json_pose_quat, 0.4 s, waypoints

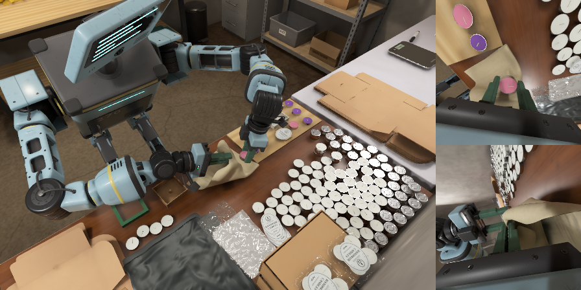R 569 175 107, 29 92 -25, -8 -24 -97, 3. L 591 239 97, -7 -20 -98, 85 -52 4, 36. Base. Camera 988 -159 789, -53 38 -76, 60 80 -2
{"right": {"position": [0.569, 0.175, 0.107], "rotation": [0.605, -0.781, 0.122, -0.094], "gripper": 0.003}, "left": {"position": [0.591, 0.239, 0.097], "rotation": [0.070, 0.868, 0.486, -0.081], "gripper": 0.036}, "base": [0.000, 0.000, 0.000]}

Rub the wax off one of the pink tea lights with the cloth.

{"right": {"rotation": [0.604, -0.782, 0.122, -0.094], "gripper": 0.004}, "left": {"position": [0.576, 0.212, 0.099], "rotation": [0.077, 0.908, 0.405, -0.074], "gripper": 0.031}}
